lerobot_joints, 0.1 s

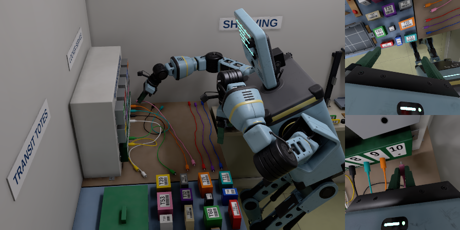R joints 118 60 -92 76 79 -53 21, 683 -471 94, 58 0 -82, -1 -100 -1, 14. L joints 149 49 -76 117 127 -111 49, 356 214 334, 0 0 -100, -48 -88 0, 110. Torso joints 378. Base. Camera 626 1227 1056, -6 -84 -53, -100 8 -1
{"right_j1.pos": 117.7, "right_j2.pos": 60.4, "right_j3.pos": -92.2, "right_j4.pos": 76.4, "right_j5.pos": 78.6, "right_j6.pos": -52.7, "right_j7.pos": 21.0, "right_grip.pos": 12, "left_j1.pos": 149.2, "left_j2.pos": 49.0, "left_j3.pos": -76.1, "left_j4.pos": 117.2, "left_j5.pos": 126.7, "left_j6.pos": -110.9, "left_j7.pos": 49.3, "left_grip.pos": 100, "t1.pos": 377.5, "forward.pos": 0.0, "left.pos": 0.0, "turn_left.pos": 0.0}

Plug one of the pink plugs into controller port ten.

{"right_j1.pos": 117.5, "right_j2.pos": 59.4, "right_j3.pos": -92.0, "right_j4.pos": 74.7, "right_j5.pos": 79.0, "right_j6.pos": -52.6, "right_j7.pos": 20.2, "right_grip.pos": 0, "left_j1.pos": 149.2, "left_j2.pos": 49.0, "left_j3.pos": -76.1, "left_j4.pos": 117.2, "left_j5.pos": 126.6, "left_j6.pos": -110.9, "left_j7.pos": 49.3, "left_grip.pos": 100, "t1.pos": 377.5, "forward.pos": 0.0, "left.pos": 0.0, "turn_left.pos": 0.0}
